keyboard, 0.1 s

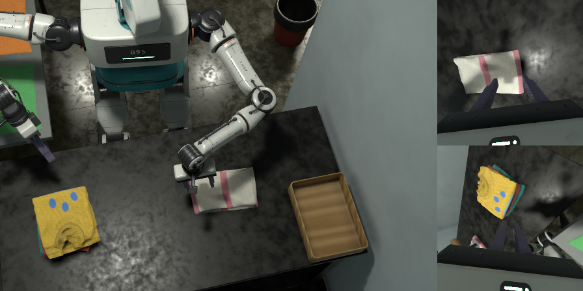R -423 1712 753, 39 86 -33, -51 50 70, 20. L 72 1813 704, 16 99 3, -97 16 -17, 69. Base. Camera 1882, 7 90 43, 100 -7 0

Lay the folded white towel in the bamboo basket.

L> a1 f8
